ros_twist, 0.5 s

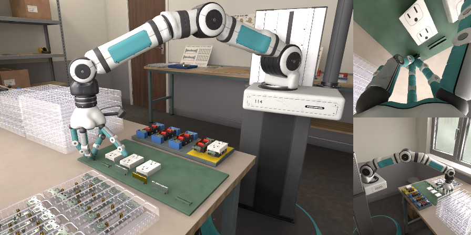R 597 -470 778, 0 1 -100, 99 -17 0, 4, tips 0 -6 146, 112 -37 129, 7 10 147, -7 10 147, -77 -25 147. Base. Camera 1071 61 1103, -85 -43 -30, -45 89 0

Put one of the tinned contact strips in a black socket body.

twist: {linear: {x: -0.011, y: 0.002, z: 0.053}, angular: {x: -0.01, y: -0.01, z: 0.07}}
gripper: {position: 0.000}
thumb: {thumb_x: 0.000, thumb_y: 0.000, thumb_z: 0.000}
index: {index_x: 0.000, index_y: 0.000, index_z: 0.000}
middle: {middle_x: 0.000, middle_y: 0.000, middle_z: 0.000}
ring: {ring_x: -0.002, ring_y: 0.004, ring_z: 0.002}
little: {little_x: 0.000, little_y: 0.000, little_z: 0.000}
cmd_vel: {linear: {x: 0.000, y: 0.000}, angular: {z: 0.000}}
